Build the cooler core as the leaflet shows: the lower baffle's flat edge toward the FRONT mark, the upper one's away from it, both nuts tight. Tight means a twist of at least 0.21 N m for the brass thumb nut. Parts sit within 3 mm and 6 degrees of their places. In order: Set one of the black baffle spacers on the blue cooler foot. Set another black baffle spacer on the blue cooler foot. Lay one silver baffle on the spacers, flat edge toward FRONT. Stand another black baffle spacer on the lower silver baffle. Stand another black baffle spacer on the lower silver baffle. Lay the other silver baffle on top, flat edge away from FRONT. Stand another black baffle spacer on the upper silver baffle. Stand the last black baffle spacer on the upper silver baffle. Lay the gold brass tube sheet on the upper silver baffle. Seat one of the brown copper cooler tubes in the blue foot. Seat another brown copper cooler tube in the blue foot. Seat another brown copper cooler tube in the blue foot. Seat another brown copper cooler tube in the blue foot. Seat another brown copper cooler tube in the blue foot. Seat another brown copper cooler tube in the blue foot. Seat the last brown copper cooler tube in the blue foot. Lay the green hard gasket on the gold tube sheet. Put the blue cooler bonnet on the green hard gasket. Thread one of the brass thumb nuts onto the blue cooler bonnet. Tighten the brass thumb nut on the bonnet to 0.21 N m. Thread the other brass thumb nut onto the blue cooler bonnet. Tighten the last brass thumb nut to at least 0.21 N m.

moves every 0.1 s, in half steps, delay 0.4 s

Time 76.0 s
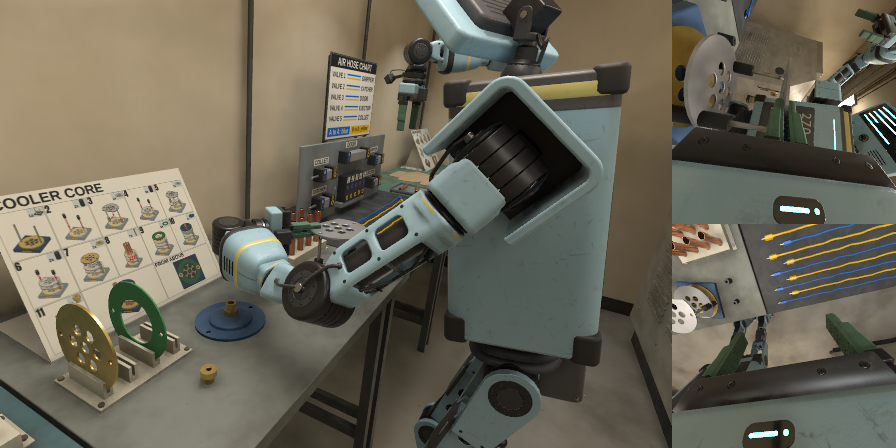C519 R558527561500600500546500589110e635470561 L497582479589499546499400500004e500582397

L500516500
L500536500
L500556500
L500564500
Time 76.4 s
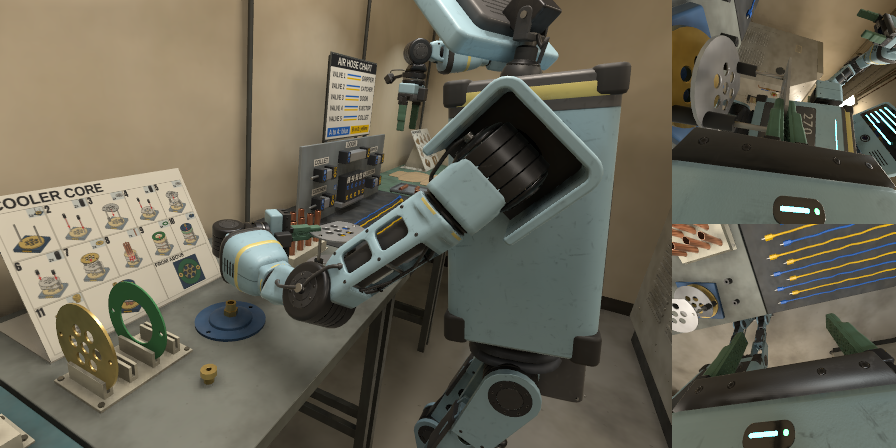C519 R558527561500600500546500589110e635470561 L497584479589500546500400500004e501582397

L500550500
L500526500
L500508500
hold
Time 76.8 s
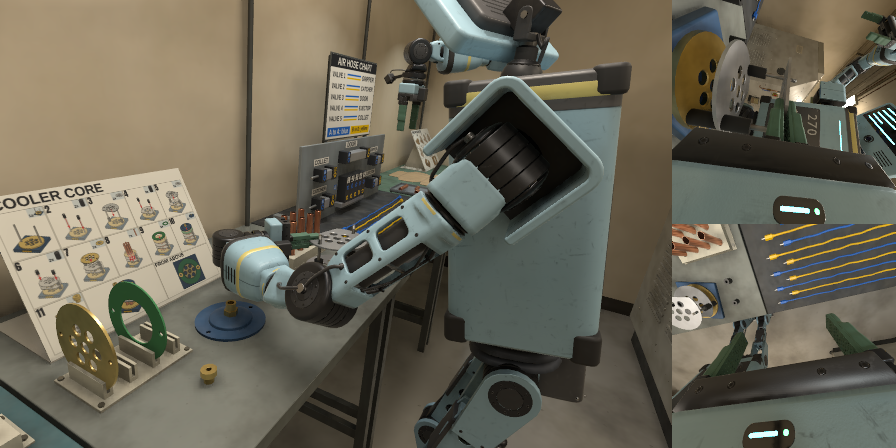C519 R558527561500600500546500589110e635470561 L497591479589499546499400500004e502583399

hold
L500500500501500498530
hold
hold
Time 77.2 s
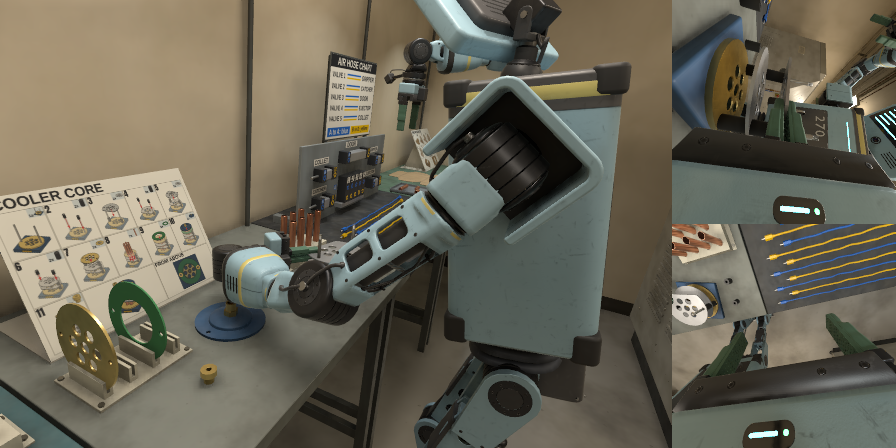C519 R558527561500600500546500589110e635470561 L497598479589500546500400500004e502583401

hold
hold
hold
L499500497
